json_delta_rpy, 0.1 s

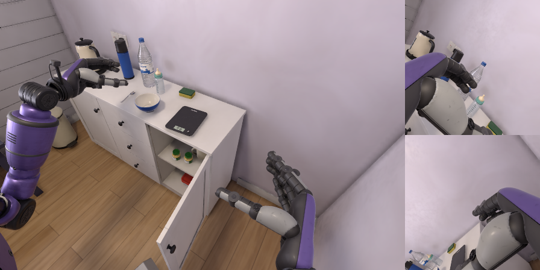R 657 -42 644, 13 99 -9, 99 -13 1, 168, tips 26 -18 216, 37 182 218, 7 183 219, -22 184 213, -49 181 180. L 645 732 655, 92 -19 -33, -24 -97 -10, 115, tips 26 -7 218, 41 -147 220, 11 -149 219, -17 -70 116, -37 -68 104. Camera 334 -175 1121, 49 51 -70, 73 -69 2

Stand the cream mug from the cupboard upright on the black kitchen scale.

{"right": {"position": {"x": 1.8, "y": 7.7, "z": -2.8}, "rotation": {"roll": 0.2, "pitch": 0.0, "yaw": 0.0}}, "left": {"position": {"x": -0.5, "y": -15.0, "z": -18.5}, "rotation": {"roll": 1.0, "pitch": 0.7, "yaw": -1.4}, "grip": 0.61, "thumb": {"thumb_x": 0.0, "thumb_y": -4.4, "thumb_z": 0.1}}}
